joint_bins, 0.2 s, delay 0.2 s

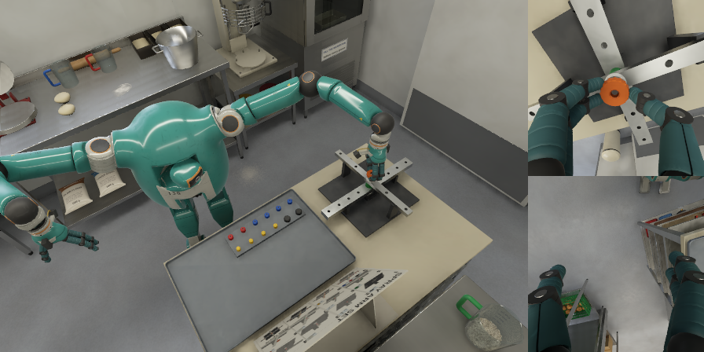R joints 91 105 -63 121 113 -96 -50, 337 -375 221, 0 -1 -100, 0 100 -1, 126, tips 0 -75 146, 12 74 147, -12 74 147. L joints 39 109 -43 69 -66 82 148, 339 683 141, 3 -1 -100, -98 17 -3, 29, tips 0 24 145, 12 -23 146, -12 -23 146. Torso joints 474. Base. Camera 999 162 1099, -64 11 -76, 29 95 -10

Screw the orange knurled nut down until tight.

128 128 128 128 128 128 128 255 128 128 128 128 128 128 128 128 128 128 125 131 124 127 132 38 29 128 126 127 128 129 127 128 129 128 128 128 128 128
